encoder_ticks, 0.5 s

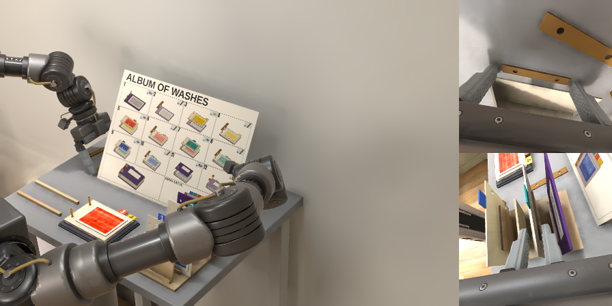R joints 117 40 -129 90 -34 59 -112, 531 -207 90, -28 67 -69, 96 15 -24, 20. L joints 109 43 -117 91 -52 26 67, 594 268 15, 9 -43 -90, 98 21 0, 106. Torso joints 529. Camera -325 -1206 1136, 57 61 -54, 72 -69 -2
3381,2502,586,3073,1663,2725,779,20,3291,2541,715,3082,1458,2342,2805,106,529

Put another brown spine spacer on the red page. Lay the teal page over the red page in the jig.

3381,2501,585,3072,1664,2725,779,0,3290,2540,714,3081,1459,2342,2804,92,529
